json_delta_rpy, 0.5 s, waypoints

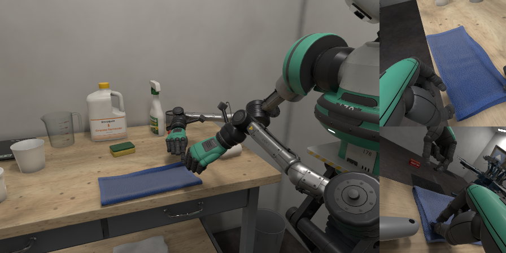R 383 -401 32, 6 48 -87, 38 80 47, 0, tips 14 40 124, 17 51 125, 7 44 69, -9 40 61, -21 40 55. L 382 -257 83, 3 -46 -89, -100 -5 0, 14, tips 15 -26 124, 15 -67 125, 7 -43 74, -10 -40 66, -21 -40 60. Camera 624 416 469, -30 -90 -33, -95 31 -1

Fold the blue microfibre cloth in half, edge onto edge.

{"right": {"position": {"x": -3.8, "y": 1.2, "z": -2.0}, "rotation": {"roll": 0.1, "pitch": 0.0, "yaw": 0.0}, "thumb": {"thumb_x": 7.8, "thumb_y": 44.6, "thumb_z": -29.4}, "index": {"index_x": 11.0, "index_y": -45.0, "index_z": -33.0}, "middle": {"middle_x": 0.0, "middle_y": 1.1, "middle_z": -5.6}, "ring": {"ring_x": -0.7, "ring_y": 1.2, "ring_z": -4.6}, "little": {"little_x": -0.5, "little_y": 1.2, "little_z": -4.1}}, "left": {"position": {"x": -0.3, "y": 0.8, "z": 0.3}, "rotation": {"roll": 0.0, "pitch": -0.2, "yaw": -0.1}, "thumb": {"thumb_x": 0.0, "thumb_y": -0.1, "thumb_z": 0.0}, "index": {"index_x": -0.1, "index_y": 0.4, "index_z": 0.0}, "middle": {"middle_x": -0.1, "middle_y": -0.1, "middle_z": 0.2}, "ring": {"ring_x": 0.0, "ring_y": 0.1, "ring_z": -0.6}, "little": {"little_x": 0.3, "little_y": 0.0, "little_z": 0.1}}}
